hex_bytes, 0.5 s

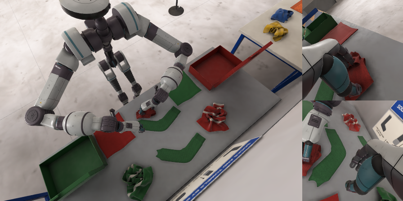R -183 999 248, 0 100 0, 100 0 1, 40, tips 21 28 153, 30 88 154, 6 88 154. L -111 1133 445, -1 100 -1, 93 1 36, 64, tips 21 -16 153, 30 -100 155, 6 -100 155. Base. Camera 1988, -6 90 42, 100 7 0

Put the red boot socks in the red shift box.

800800800800800800AA08008008008008008008008008007FE7FD81E80280581D7528008008007F47FB7FF800800800800800800
